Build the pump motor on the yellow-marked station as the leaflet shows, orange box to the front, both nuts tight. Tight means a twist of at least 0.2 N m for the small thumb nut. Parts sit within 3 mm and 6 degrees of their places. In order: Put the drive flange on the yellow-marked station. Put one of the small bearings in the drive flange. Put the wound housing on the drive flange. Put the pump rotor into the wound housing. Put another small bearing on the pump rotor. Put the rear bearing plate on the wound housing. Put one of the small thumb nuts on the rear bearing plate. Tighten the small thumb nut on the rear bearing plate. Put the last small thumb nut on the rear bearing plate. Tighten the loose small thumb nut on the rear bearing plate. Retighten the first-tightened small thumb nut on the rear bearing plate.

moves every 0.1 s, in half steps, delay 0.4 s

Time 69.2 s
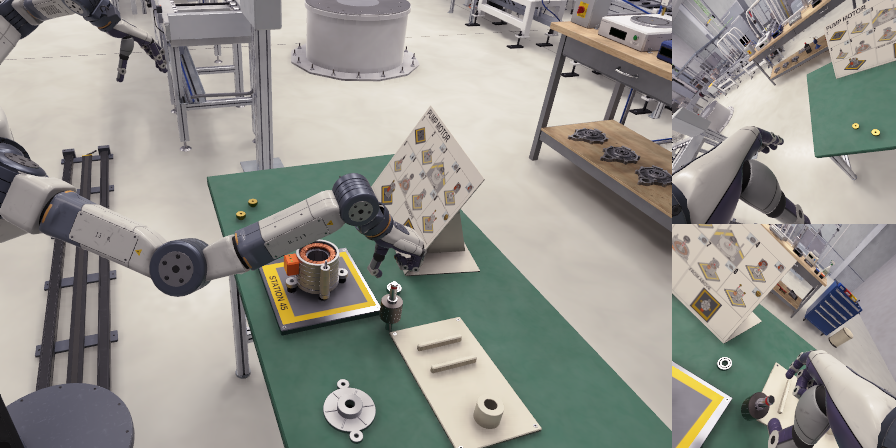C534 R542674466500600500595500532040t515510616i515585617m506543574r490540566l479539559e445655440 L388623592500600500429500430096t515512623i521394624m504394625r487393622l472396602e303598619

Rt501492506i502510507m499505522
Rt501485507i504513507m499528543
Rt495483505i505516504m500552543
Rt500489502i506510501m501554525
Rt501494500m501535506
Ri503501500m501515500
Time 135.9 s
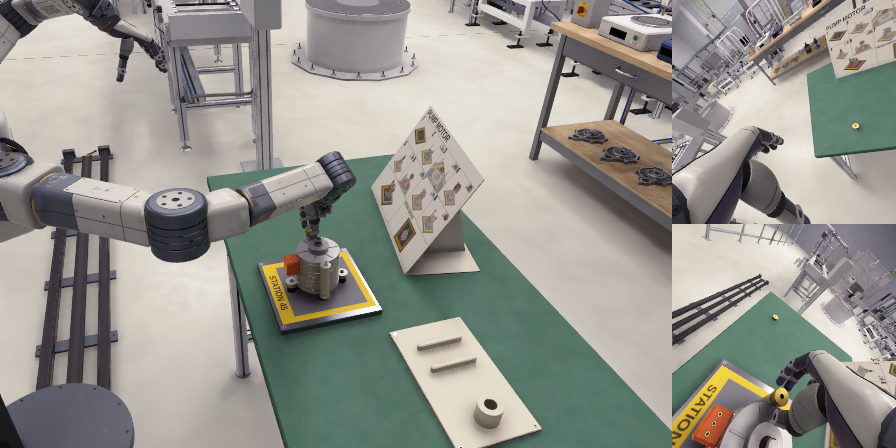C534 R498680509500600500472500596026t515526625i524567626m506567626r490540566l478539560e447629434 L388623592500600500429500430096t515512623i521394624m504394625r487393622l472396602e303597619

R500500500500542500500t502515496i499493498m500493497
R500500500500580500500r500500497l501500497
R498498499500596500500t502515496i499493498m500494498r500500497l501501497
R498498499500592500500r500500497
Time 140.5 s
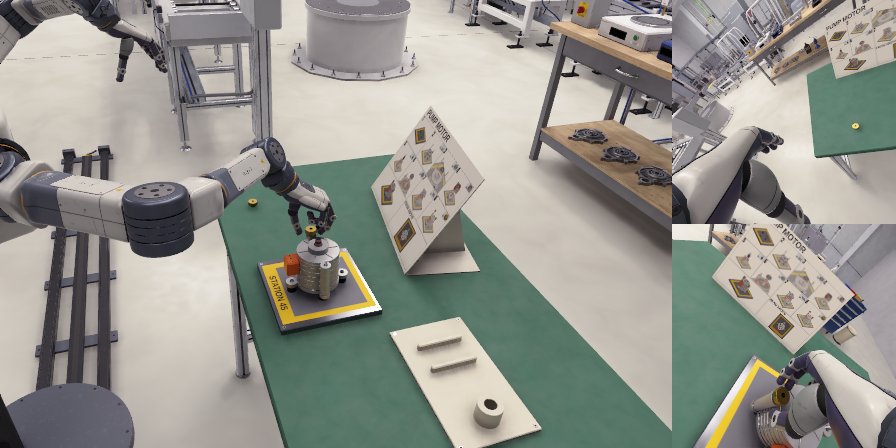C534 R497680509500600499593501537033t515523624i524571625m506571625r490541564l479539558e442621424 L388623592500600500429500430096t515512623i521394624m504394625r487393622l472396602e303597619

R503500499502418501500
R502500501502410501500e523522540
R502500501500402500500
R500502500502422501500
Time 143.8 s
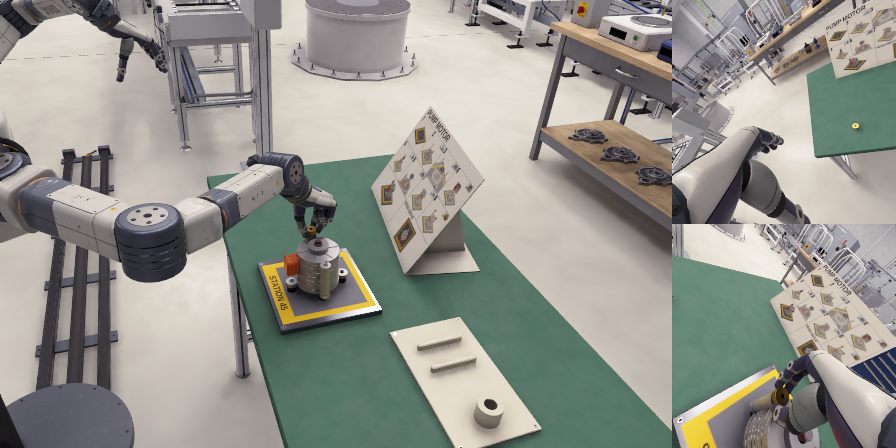C534 R498680509500600500572500570018t514530624i524562625m506563625r490540559l479540553e440627420 L388623592500600500429500430096t515512623i521394624m504394625r487393622l472396602e303597619

R502500501497616501500r500501499l500501499e533486601
R500500500497618501500e529484608
R500500500497618501500
R500500500499618502500e517494610
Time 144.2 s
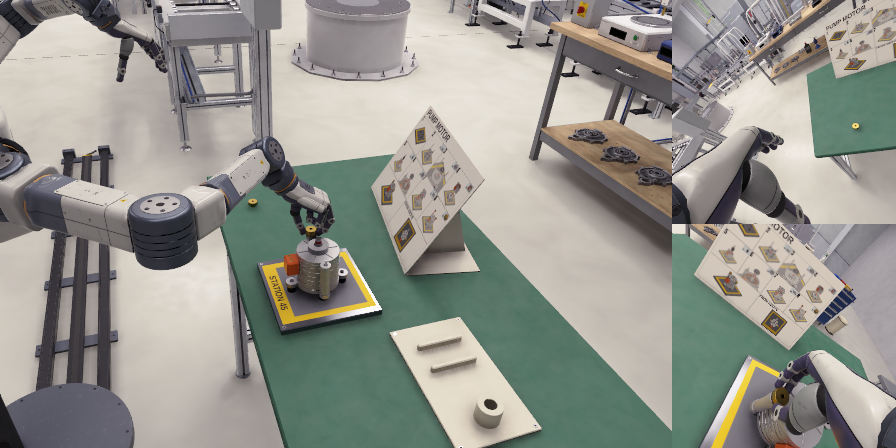C534 R498680509500600501600500508018t514530624i524563625m506563625r490541557l478541551e444626428 L388623592500600500429500430096t515512623i521394624m504394625r487393622l472396602e303597619

R499502502498620503500e507488607
R497500501498614503500e502478604
R499500502498578503500t504513497r500501500
R499498502499536502500e497486535
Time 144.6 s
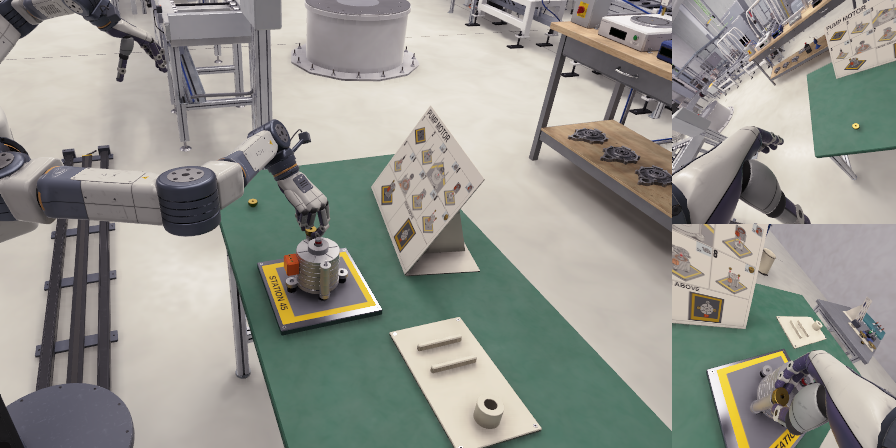C534 R498680509501600501575500434018t514530624i524562625m506563625r490542556l478542551e450624448 L388622592500600500429500430096t515512623i521394624m504394625r487393622l472396602e303597619

hold
R498500499
Rt503508498i499495498m500496498
Rt502505499i499497499m500498499
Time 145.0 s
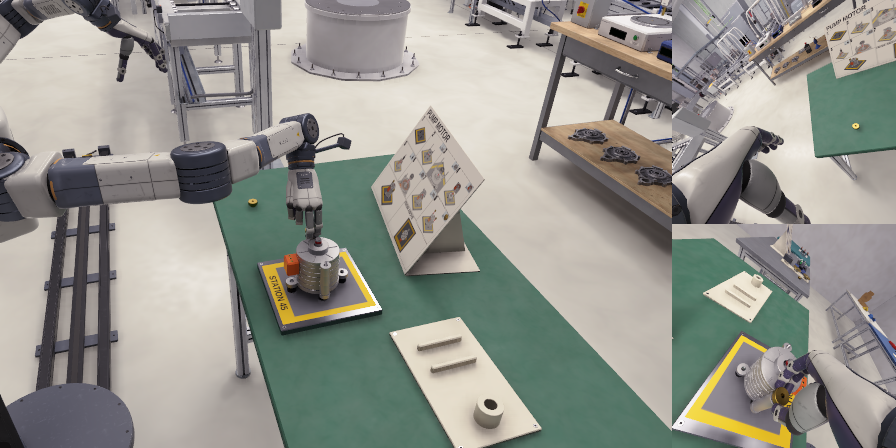C534 R498680509501600500513500401018t514530624i524563625m506563625r490542556l478542551e451621466 L388623592500600500429500430096t515512623i521394624m504394625r487393622l472396602e303597619

Rt500501500i500499500m500499500
R500500500500480500500t499498500i500502500m500502500e499484490
R500500500500438500500t500496500i500504500m500504500
R500500500500404500500t500494500i500507500m500506500r500499502l500499501e495472426
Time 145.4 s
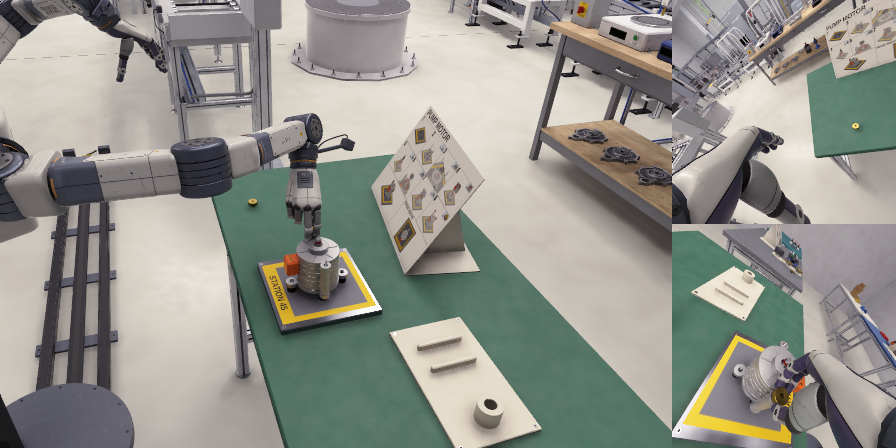C534 R498680509500600500510500400018t515530624i524563625m506563625r490543556l478542551e451620467 L388623592500600500429500430096t515512623i521394624m504394625r487393622l472396602e303597619

R500500500500386500500m500506500l500499503
R501500498500384500500t500498500i500503500m500506501r500498506l501497504
R501502498502384501500m500505501r500499504l501498505
R501500498502386501500m500502501l500499502
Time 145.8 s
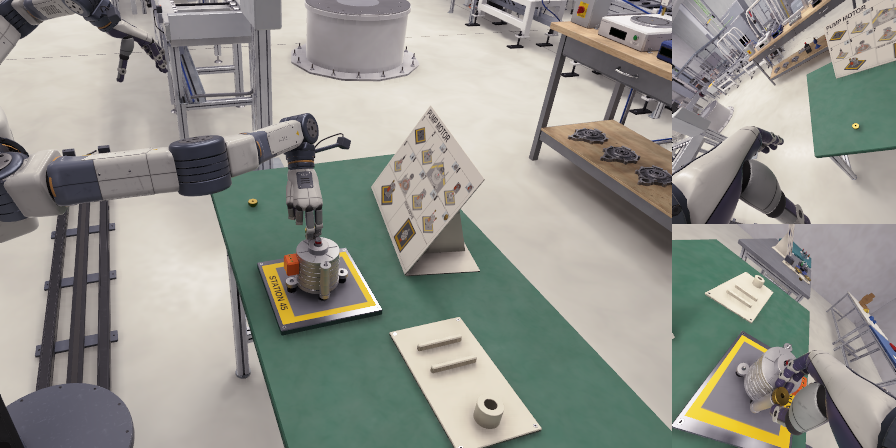C534 R498680509500600500527500404023t515527624i524566625m506566625r490543556l478542551e450617464 L388623592500600500429500430096t515512623i521394624m504394625r487393622l472396602e303597619

R500498500500386500500m500499500r500500502l500500502
R500498500501386498500l500500502
R500498500503388499500r500500502e468522418
R501500498503396499500m500499500r500500502l501500502
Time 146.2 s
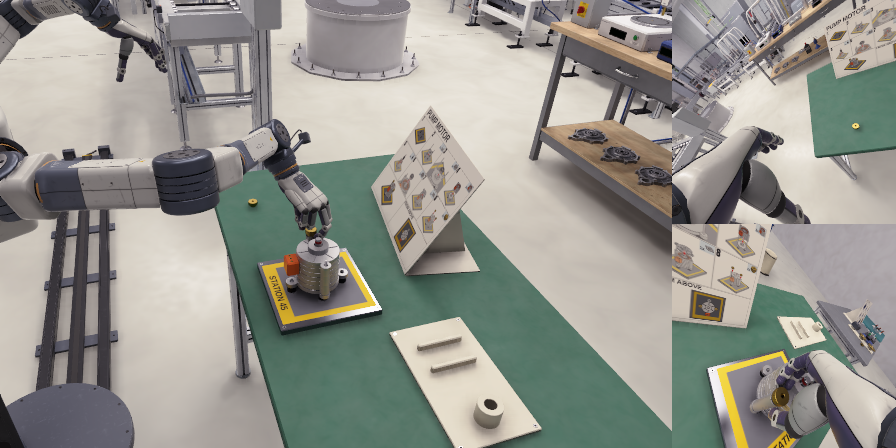C534 R498680509500600500588500452033t515523625i524571625m506572625r490541561l479539555e448616444 L388623592500600500429500430096t515512623i521394624m504394625r487393622l472396602e303597619

R503498499503406499500r500500502
R503498499503414499500l500500502
R503498499502418501500r500499501l500500501
R503500499502418501500
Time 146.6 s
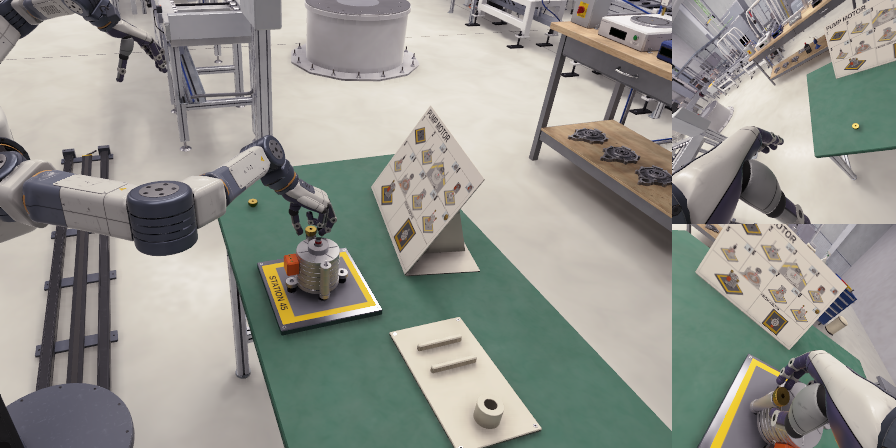C534 R498680509500600499596501527033t515523625i524571625m506571625r490541563l478539558e443621426 L388623592500600500429500430096t515512623i521394624m504394625r487393622l472396602e303597619

R503500499502418501500
R503500499500412500500
R502498501500406500500e526524549
R501498503503414499500
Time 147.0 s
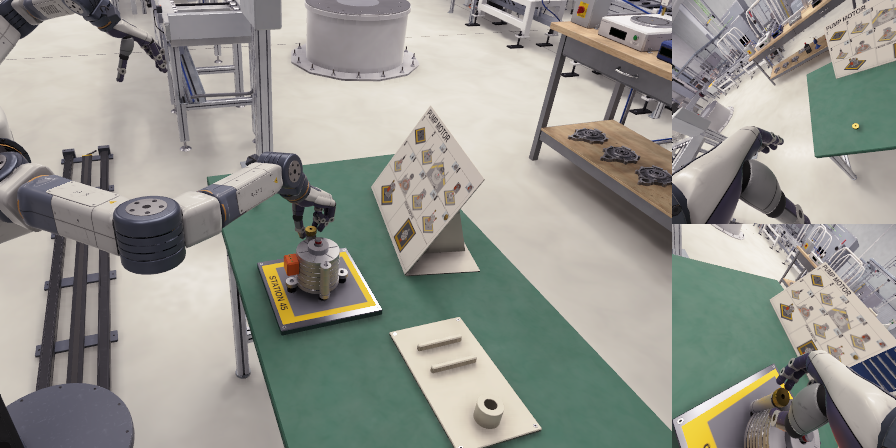C534 R498680509500600499562501578033t515523625i524571625m506571626r490540566l479539560e440624420 L388623592500600500429500430096t515512623i521394624m504394625r487393622l472396602e303597619

R499502502502448501500
hold
hold
hold
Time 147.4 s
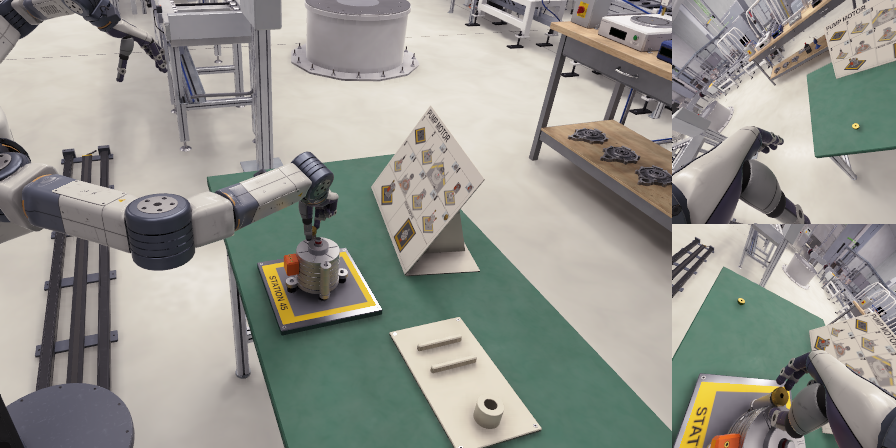C534 R498680509500600499507501600033t515523625i524571625m506571626r490540566l479539560e444626426 L388622592500600500429500430096t515512623i521394624m504394625r487393622l472396602e303597619

hold
hold
R500502500t500505500i500490500m500495500
hold
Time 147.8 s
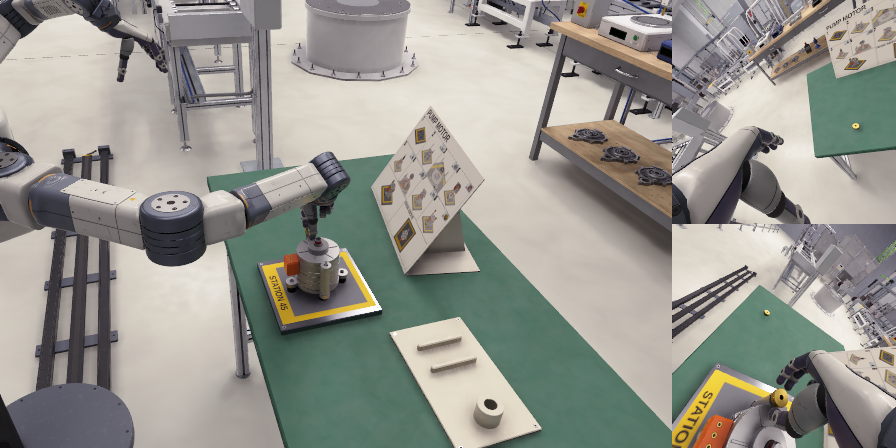C534 R498680509500600500484500599033t515523625i524571625m506571626r490540566l479539560e446628431 L388623592500600500429500430096t515512623i521394624m504394625r487393622l472396602e303597619

Rt500505500i499494500m500494500
Rt500500499i499497500m500494500
Rt500501500m500499500
R502502501500506500500t500506499i500496499m500499499l500500499
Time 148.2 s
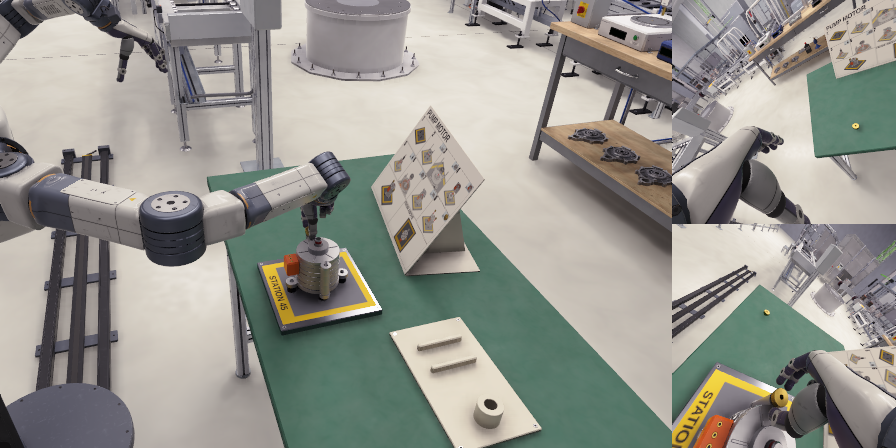C534 R498680509500600500484500599030t515524625i524569626m506569626r490540566l479539560e446628431 L388623592500600500429500430096t515512623i521394624m504394625r487393622l472396602e303597619

R501502498500538500500t501511498i499495498m500498498r500500497l500500497
R501500498500574500500t501508498i500497499l501500497
R500500500500590500500i499496499r500500497
R500500500501590498500t501507498i499494498m500497499r500500497l501501498
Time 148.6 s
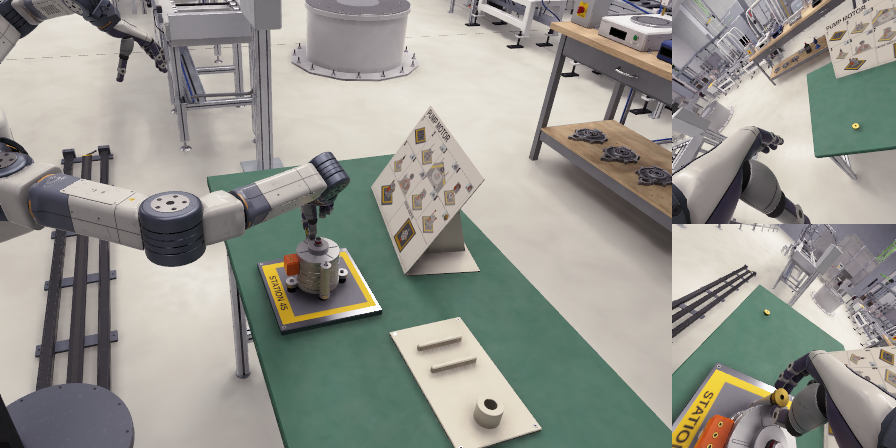C534 R498680509500600500484500599022t515526624i524562626m506563626r490540566l479539560e446628431 L388623592500600500429500430096t515512623i521394624m504394625r487393622l472396602e303597619

R500500500501586498500t502508498m500496499l500500498
R500500500502584501500t502510498i499493498r500500497l500500498e492490489
R500500500502586501500t503511497i498493498m500495498r500500497l500500498
R500500500500590500500t503513497i498492498m500494498l500501498
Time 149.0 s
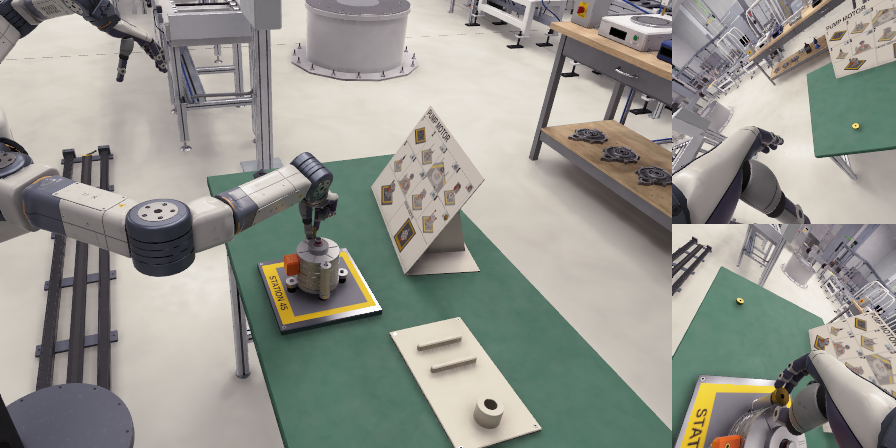C534 R498680509500600499524501597019t514529624i524562626m506564625r490540563l479539557e442628423 L388623592500600500429500430096t515512623i521394624m504394625r487393622l472396602e303597619

R500500500500596500500r500501498l500501498
R500500500500602500500t503512497l500501498
R501500503497608501500e531478572
R502500501497612501500i498491497r499501499l500501499
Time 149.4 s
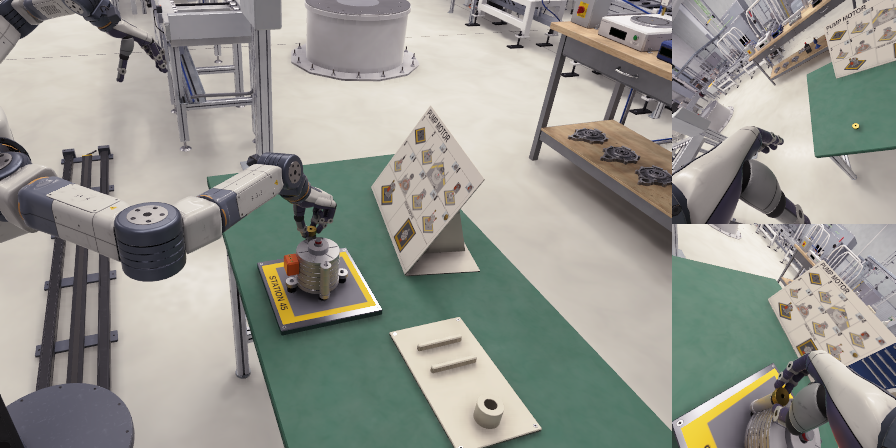C534 R498680509500600500574500567018t514529624i524562626m506563625r490540559l479540554e440626420 L388623592500600500429500430096t515512623i521394624m504394625r487393622l472396602e303597619

R500500500497614501500
R500500500499616502500
R499500502499616502500i499492497r500502499e522494608
R499500502499618502500
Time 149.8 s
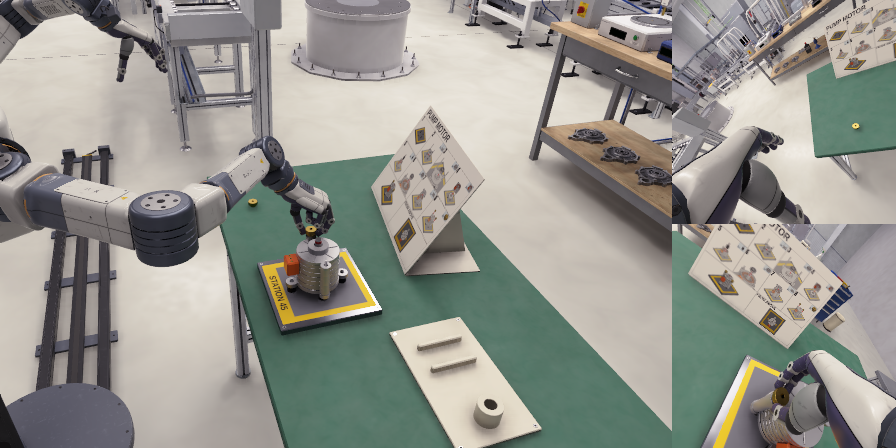C534 R498680509500600501600500505018t515530624i524562626m506563625r491540557l478541552e445624429 L388623592500600500429500430096t515512623i521394624m504394625r487393622l472396602e303597619

R497502501497616501500e508492605
R497502501498606503500e501484594
R499500502499566502500
R499498502499526502500
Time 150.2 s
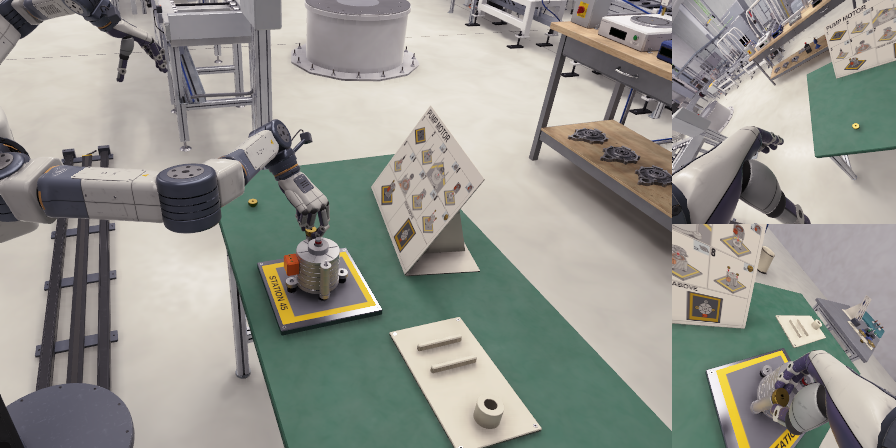C534 R498680509500600501574501433018t514529624i524561625m506563625r490542557l478542551e450622448 L388623592500600500429500430096t515512623i521394624m504394625r487393622l472396602e303597619

R497500501
hold
hold
hold
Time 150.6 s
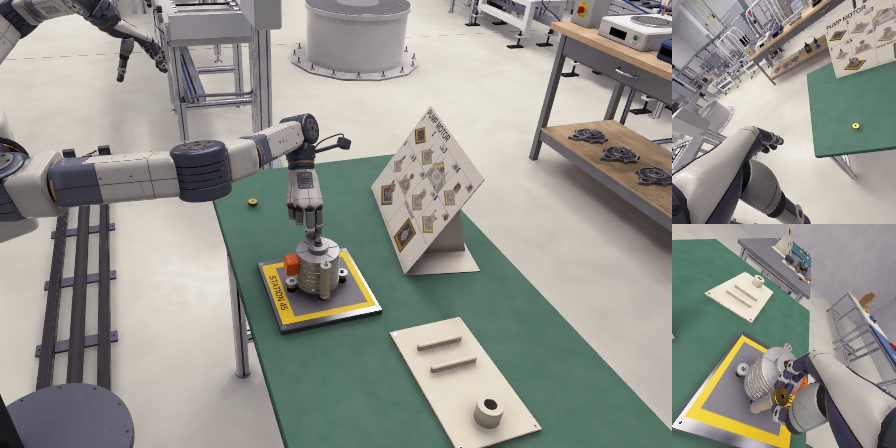C534 R498680509500600500516500401018t514529624i524562625m506563625r490543556l478542551e451620465 L388623592500600500429500430096t515512623i521394624m504394625r487393622l472396602e303597619

Rt502509497i499494498m500496498
R499500502500494500500t501503500i500498500m500499500
R499500502500458500500t500499500i500501500m500501500e499486470
R500500500500416500500t500496500i500503500m500503500
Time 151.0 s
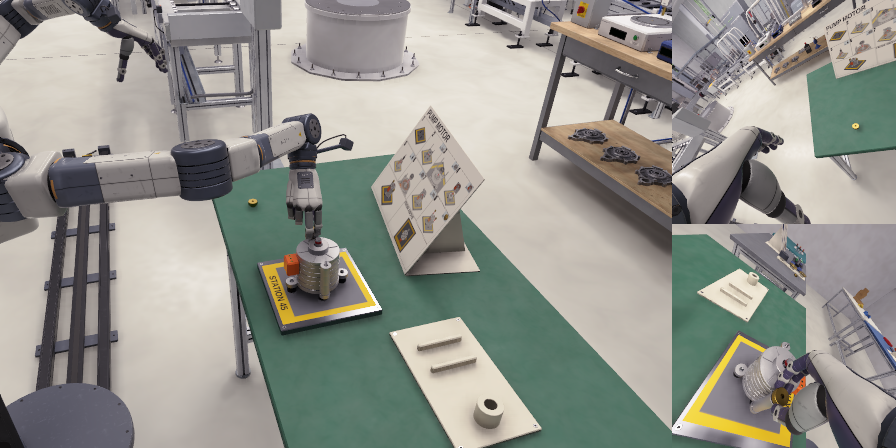C534 R498680509500600499514499401018t515529624i524562625m506563625r490543556l478542551e451620466 L388623592500600500429500430096t515512623i521394624m504394625r487393622l472396602e303597619

R500500500502392501500t500494500i500506500m500505500
R500500500502388501500t500494500i499507499m500507500r500498504l500500503e489492400
R503502499501388498500t500497500m500507500r500499504l500499503
R501502498501388498500i499502500r500498507l501498506
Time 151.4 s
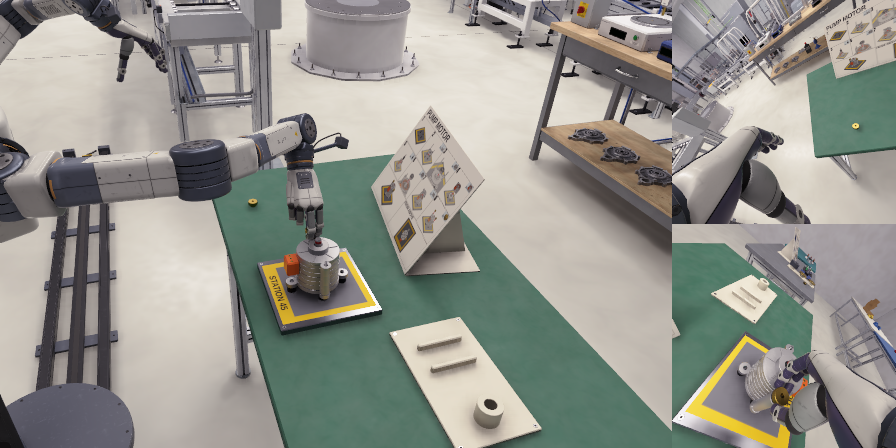C534 R498680509500600499532499405021t515528624i525564626m506564625r490543556l478542551e451620464 L388623592500600500429500430096t515512623i521394624m504394625r487393622l472396602e303597619

R501500498500388500500t500501500m501500500l500499503e473516396
R498498499502390501500m500499500r500499505l500500503
R498500499502392501500i500499500r500500502l500500502
R501500498503392499500r500500502
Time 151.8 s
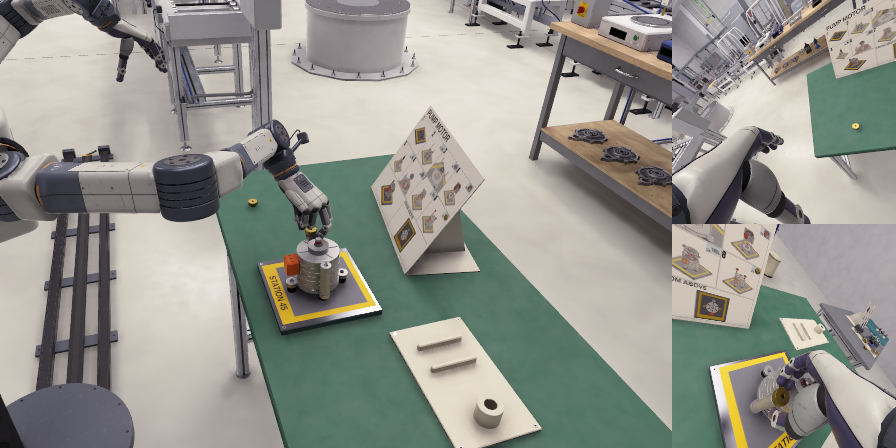C534 R498681510500600499589500455034t515523624i524571625m506571625r490541560l478541554e449618446 L388623592500600500429500430096t515512623i521394624m504394625r487393622l472396602e303597619

R504498497503402499500e475512450
R504498497503410499500l501500501
R503498499502416501500
R503500499502416501500l500499501
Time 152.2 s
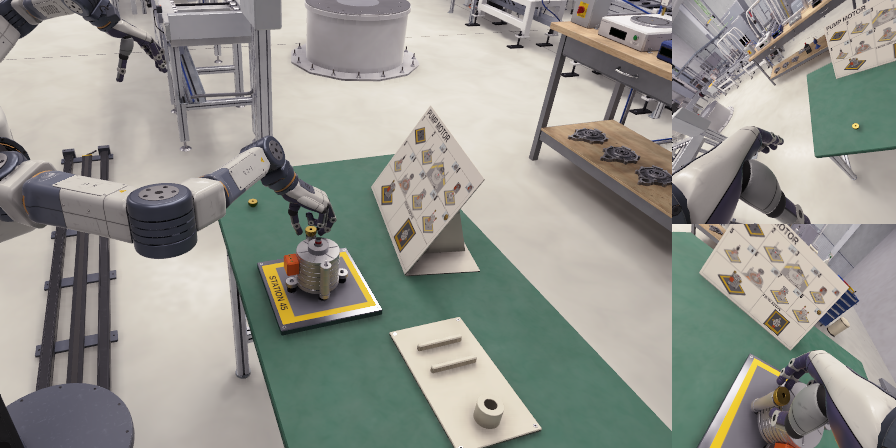C534 R497681509499600499596501529032t515523624i524570625m506571625r490540565l478540558e444622427 L388623592500600500429500430096t515512623i521394624m504394625r487393622l472396602e303597619

R504500500502416501500
R504500500502414501500
R502500501500408500500e525518546
R500500500503414499500
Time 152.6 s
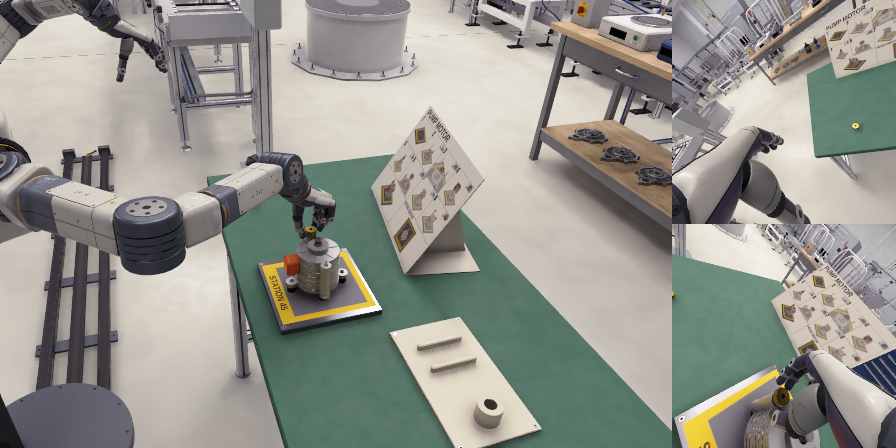C534 R498680509500600499561501580032t515524624i524570625m506571625r490540566l479540559e440624420 L388623592500600500429500430096t515512623i521394624m504394625r487393622l472396602e303597619

R499500502503446499500
hold
hold
R498500499
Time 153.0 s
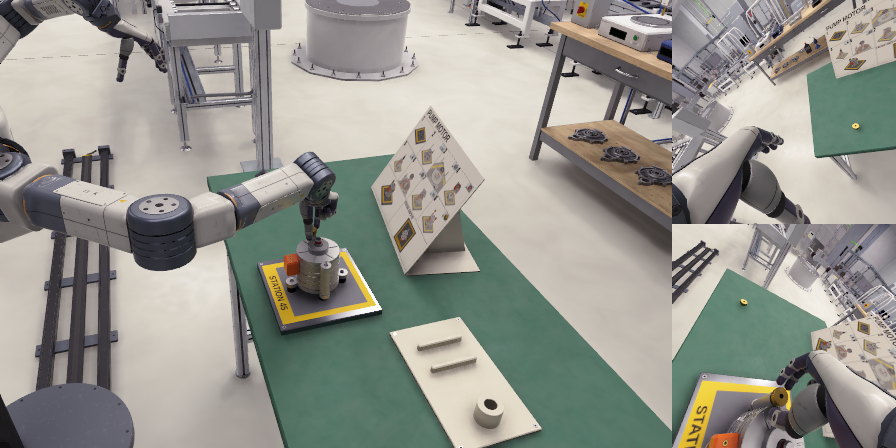C534 R498680509500600499504501600032t515524624i524570625m506571625r490540566l478539560e443626426 L388623592500600500429500430096t515512623i521394624m504394625r487393622l472396602e303597619

Rt500502500i500498500m500498500
Rt500510500i500495500m500490500
Rt500507500i500495500
R501500498t500499500i500495500m500495500
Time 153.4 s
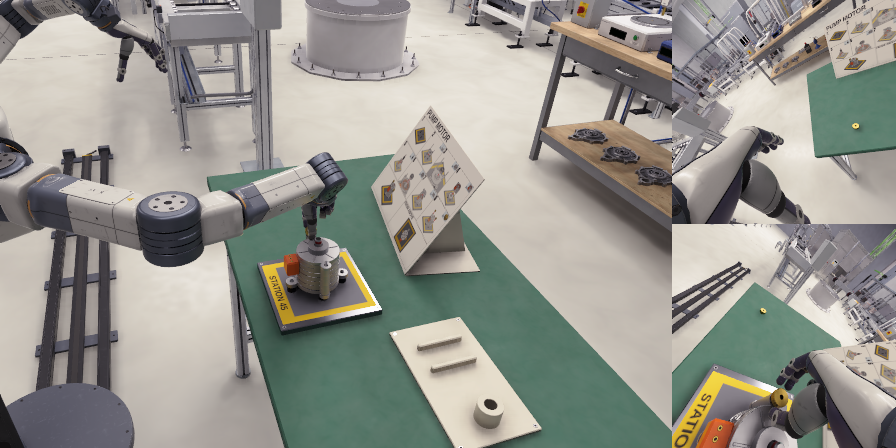C534 R498680509500600500489500599032t515524624i524570625m506571625r490540566l478539560e445627430 L388623592500600500429500430096t515512623i521394624m504394625r487393622l472396602e303597619

Ri500495500m500501500
Rt500505499i500499500m500498499
R500502500t501511498i499498499m500495498r500500498l501500498
R500502500499526502500t501512498i499497499r500500497
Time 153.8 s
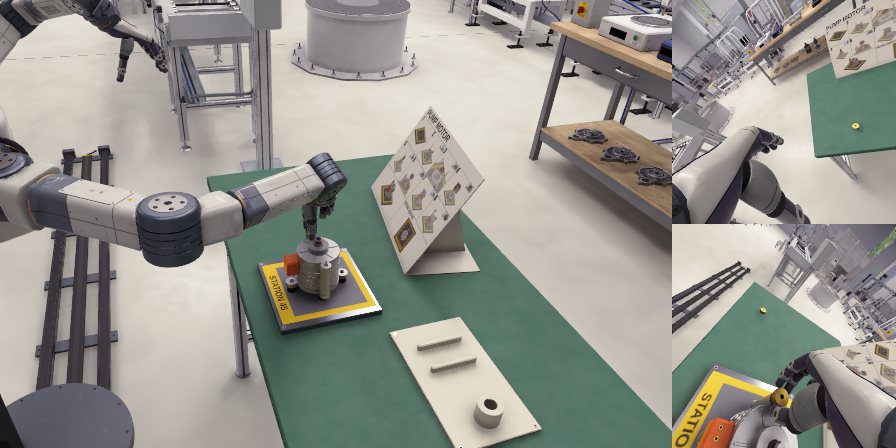C534 R498680509500600500489500599022t515528625i524565625m506563625r490540566l478539560e445627430 L388623592500600500429500430096t515512623i521394624m504394625r487393622l472396602e303597619

R500500500499562502500t501510498r500500497l501501497
R500500500500584500500i500496499m500495499r500500497
R500500500501586498500m500495498r500500497l501500498
R499500502501586498500t501511497i499495498m500494498r500500497l500500498
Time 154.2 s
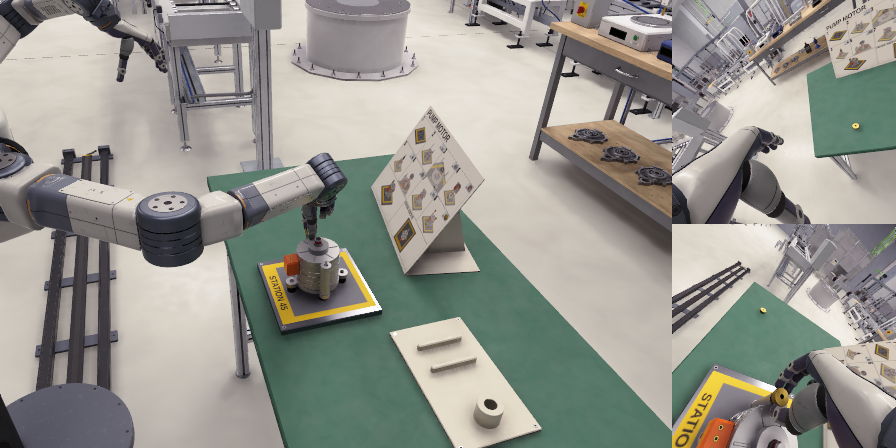C534 R498680509500600500490500600020t515528624i523563625m506563625r490540565l479539559e445628430 L388623592500600500429500430096t515512623i521394624m504394625r487393622l472396602e303597619

R499502502500586500500t501512496m500493497r500500497l500500498
R499502502500586500500t501514496i499495498r500500497l500500498
R500500500500588500500r500501497l500501498
R499500502500596500500l500501498e517486535
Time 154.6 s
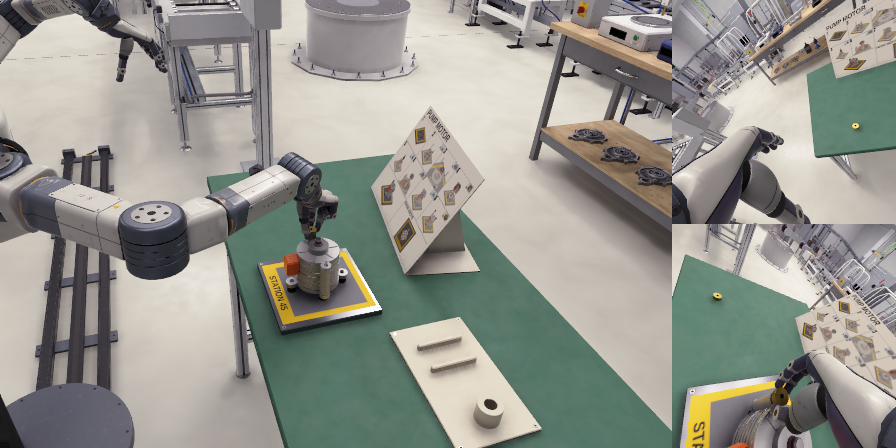C534 R498680509500600500544500590019t515529624i524563625m506563625r490540561l479539556e441627422 L388623592500600500429500430096t515512623i521394624m504394625r487393622l472396602e303597619

R499500502500604500500m499492497l500501498
R499500502500608500500r499501499
R502500501499612502500e534484587
R502500501499614502500
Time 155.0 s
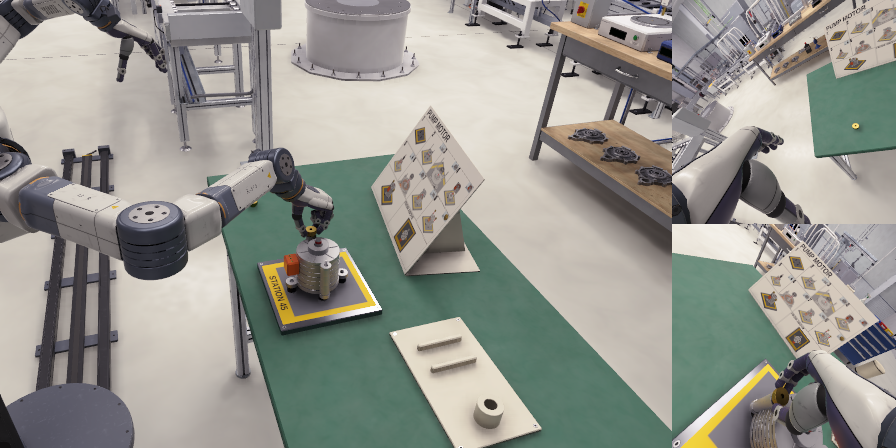C534 R498681509500600500587500550019t514530624i524563625m507563625r490540558l479540553e441626421 L388623592500600500429500430096t515512623i521394624m504394625r487393622l472396602e303597619

R500500500497614501500t503513496r500502499l500501499e528482607
R500500500497614501500
R500500500496614503500
R499502502498616503500e510500606
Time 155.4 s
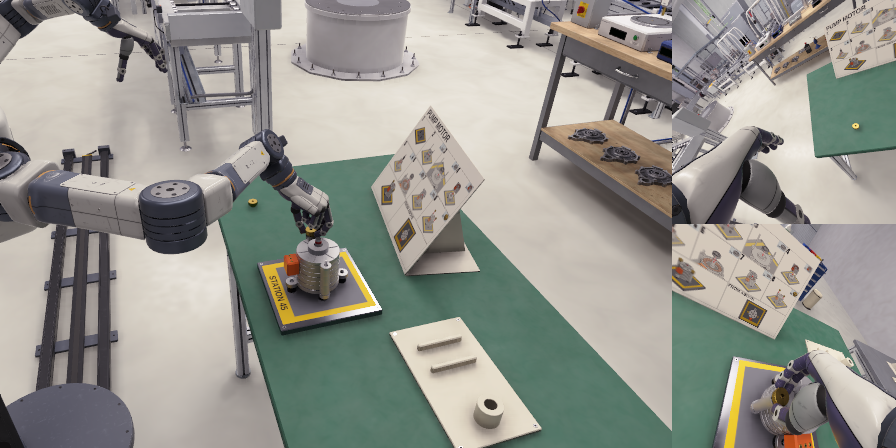C534 R498680509500600501597500477019t514529624i524563625m506563625r490541557l478541551e446624433 L388622592500600500429500430096t515512623i521394624m504394625r487393622l472396602e303597619

R497502501498610503500e502486599
R497500501499576502500
R499500502499534502500e498490533
hold
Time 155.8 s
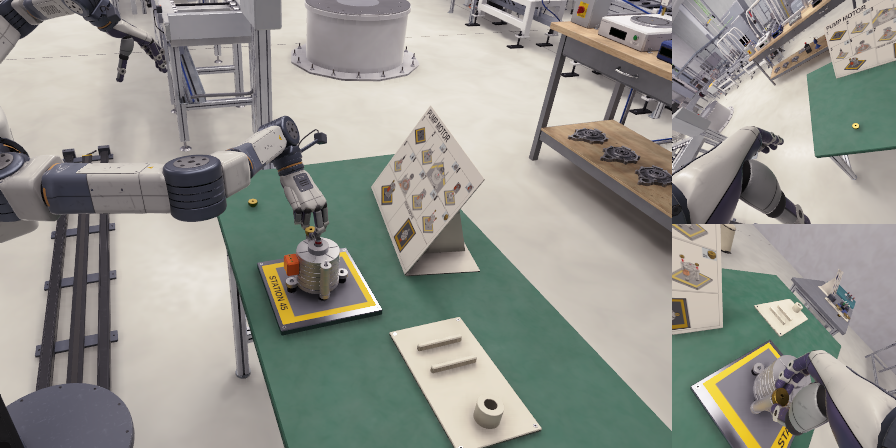C534 R498680509501600500553500416018t515529624i524563625m506562625r490543556l478542550e451622453 L388623592500600500429500430096t515512623i521394624m504394625r487393622l472396602e303597619

Rt500509498i499497500m500495498
hold
hold
hold
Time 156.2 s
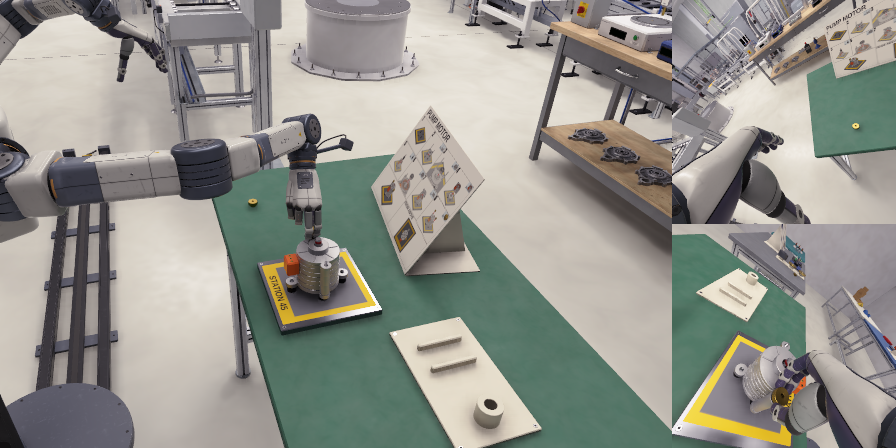C534 R498680509500600500513500401018t516530624i524563625m506563625r490543556l478542550e451620466 L388623592500600500429500430096t515512623i521394624m504394625r487393622l472396602e303597619

R497500501
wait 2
Rt500508498
R499500502500492500500t500503499i500498499m500498499
R499500502500454500500t500499500i500501500m500501500
R500500500500412500500t500497500i500503500m500503500
R500500500502386501500t500495500i500505500m500505500e493484405
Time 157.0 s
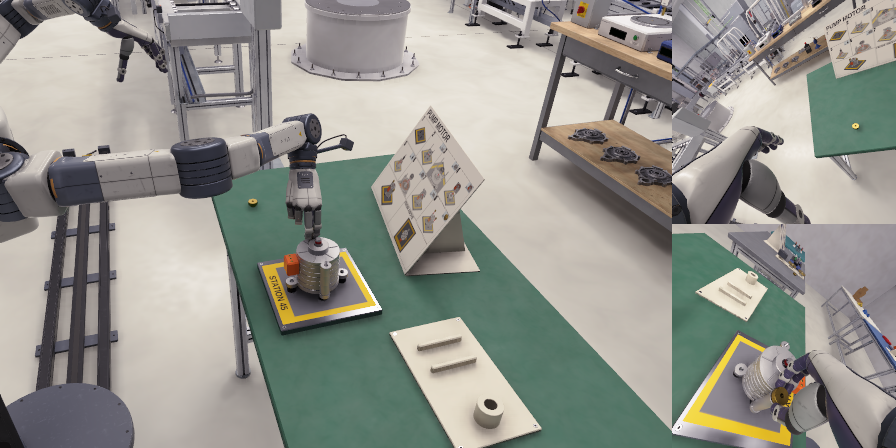C534 R498680509500600500513500401019t516530624i524564625m506563625r490543556l478542550e451620467 L388623592500600500429500430096t515512623i521394624m504394625r487393622l472396602e303597619

R500500500502382501500t499494500i500505500m500506500r500500503l500499501
R501502498500382500500t499497500m501507500r500500504l501498505
R501502498501380498500m501504500r500496505l500498504e475508388
R500500500503380499500m500501500r500498505l501499506
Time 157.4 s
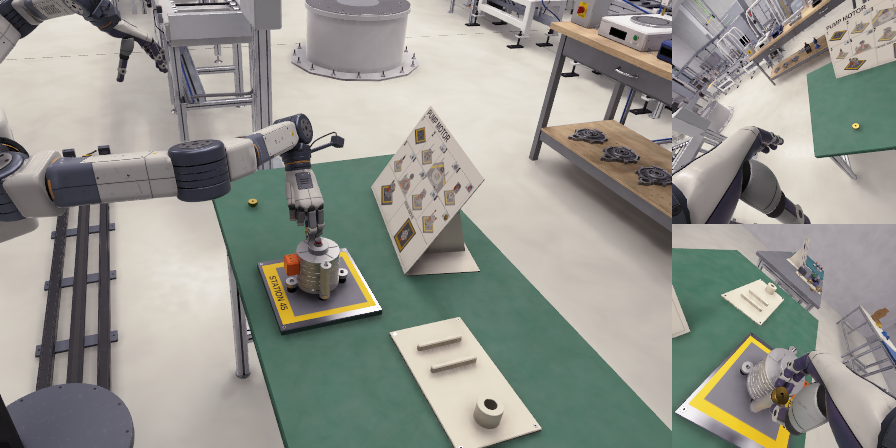C534 R498680509500600499541499409022t516528624i524566626m506565625r490543556l478542550e451619460 L388623592500600500429500430096t515512623i521394624m504394625r487393622l472396602e303597619

R498498499502384501500m500499500r500500503
R501498498500388500500r500501503l501500504
R503500499503396499500r500500502l500500502
R503500499503406499500
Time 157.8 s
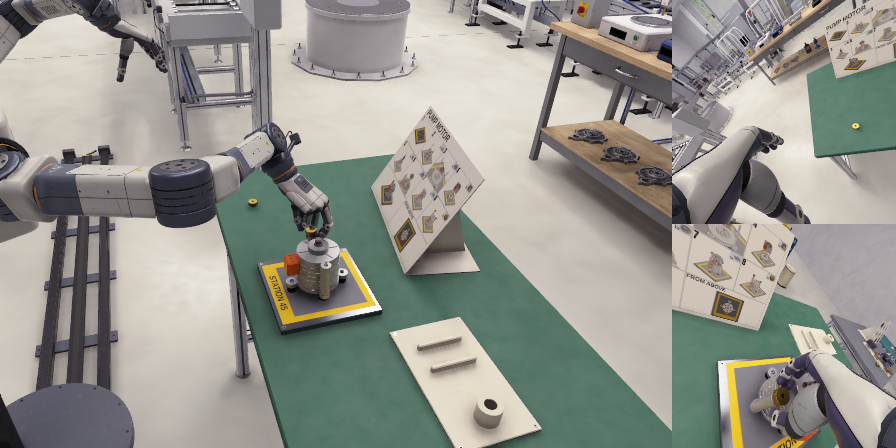C534 R498681509500600499595500469033t515523624i524571626m506571625r490542560l478540554e447618439 L388623592500600500429500430096t515512623i521394624m504394625r487393622l472396602e303597619

R503500499502412501500r500499501e488504477
R504498497502416501500r500499501
R503498499502418501500
R503500499502418501500
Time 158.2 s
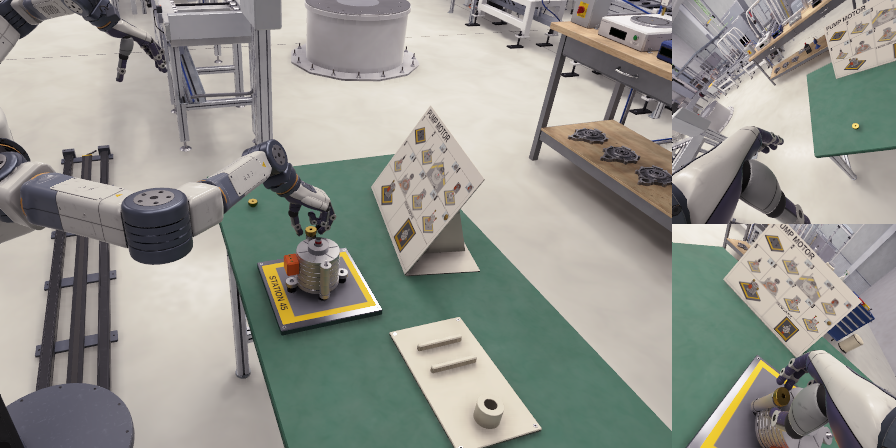C534 R497680510500600499590501544032t515524624i524571626m506571625r490541565l479539559e442623423 L388622592500600500429500430096t515512623i521394624m504394625r487393622l472396602e303597619

R502500501503420499500e517516528
R502500501503442499500
hold
R500498500500492500500
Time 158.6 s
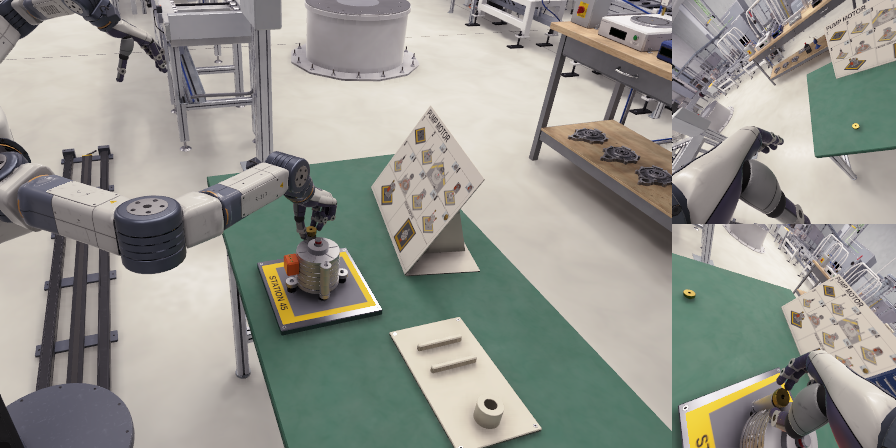C534 R498680509500600499550501587032t515524624i524571626m506571625r490540566l478539559e441624421 L388623592500600500429500430096t515512623i521394624m504394625r487393622l472396602e303597619

hold
R500500500
Rt500509500i500494500m500491500
R501504498t500510500m500490500
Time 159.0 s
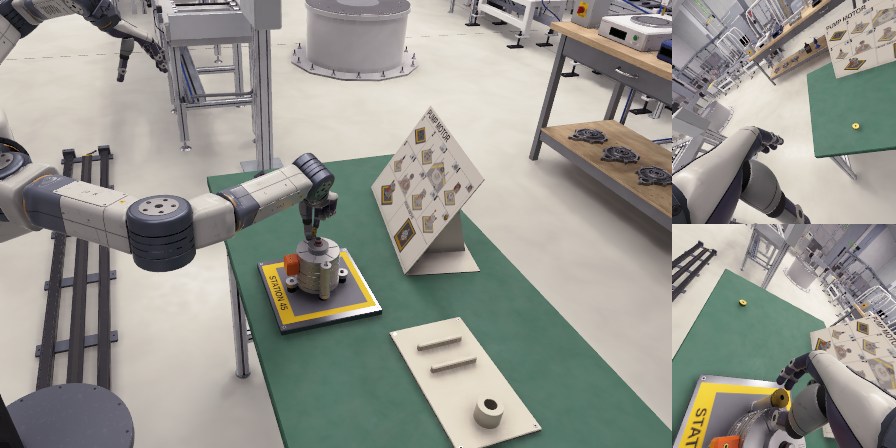C534 R498680510500600500513500599032t515524624i524571626m506571625r490540566l478539559e443626425 L388623592500600500429500430096t515512623i521394624m504394625r487393622l472396602e303597619

R502504497t500501500i500494500m500495500
R501502498t500497500i500494500
Rt500505499i500498499m500497499
Rt501511497i499497498m500495498r500500498l501500498
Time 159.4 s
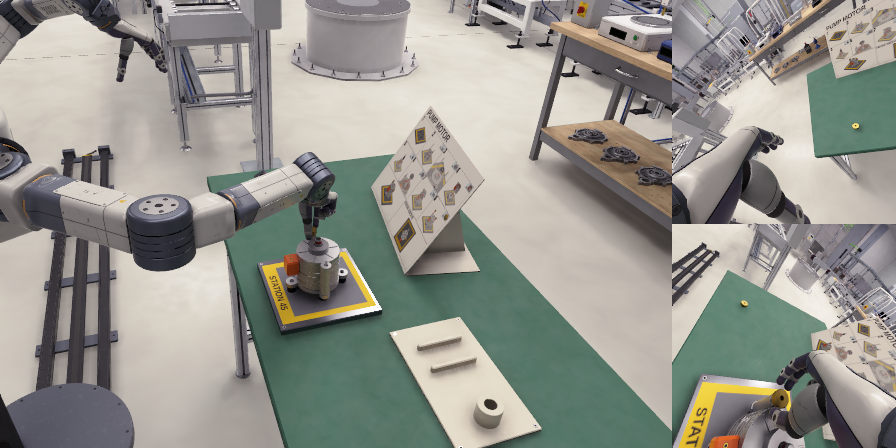C534 R498680510500600500512500599029t515525624i524569626m506568625r490540566l478539559e443626425 L388623592500600500429500430096t515512623i521394624m504394625r487393622l472396602e303597619

R501500498500514500500t501514496i499496498m500494497r500500497
R500500500500542500500m500494498r500500497l501500497
R500500500500568500500t500512497i499495499r500500497
R500500500500580500500m499493498r500500497l500500498
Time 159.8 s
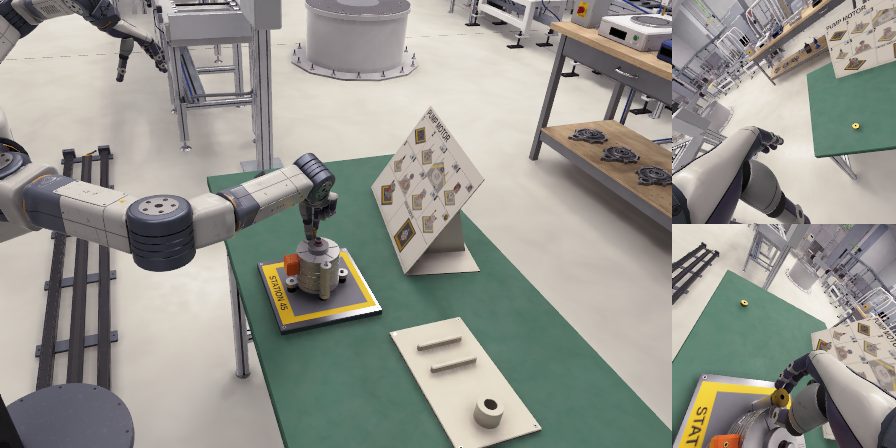C534 R498681509500600500512500599022t515527625i524563626m506564625r490540566l478539559e443626425 L388623592500600500429500430096t515512623i521394624m504394625r487393622l472396602e303597619

R500500500500584500500t501512497i499494498r500500497l500500498
R500500500500582500500m499492497r500500497l500500498
R502500501500586500500t502512497m500492497r500501497l500501498
R502500501500592500500l500501498
